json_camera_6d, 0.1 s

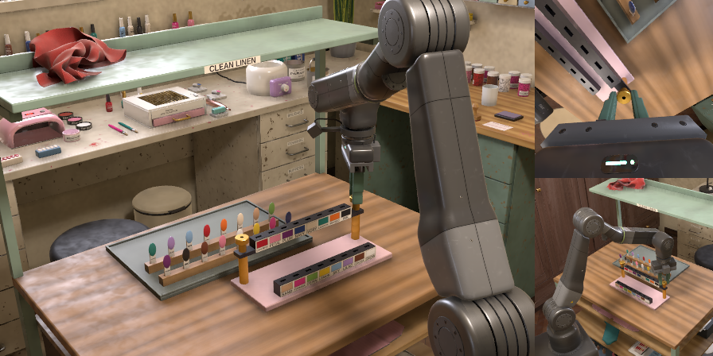R 184 35 1408, 3 92 39, -4 -39 92, 25. Base. Camera 706, -3 -92 -39
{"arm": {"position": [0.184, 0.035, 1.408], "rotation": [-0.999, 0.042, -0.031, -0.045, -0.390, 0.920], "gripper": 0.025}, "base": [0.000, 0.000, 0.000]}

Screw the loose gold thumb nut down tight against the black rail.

{"arm": {"position": [0.186, 0.036, 1.408], "rotation": [-0.910, -0.140, 0.390, 0.414, -0.366, 0.834], "gripper": 0.016}, "base": [0.000, 0.000, 0.000]}
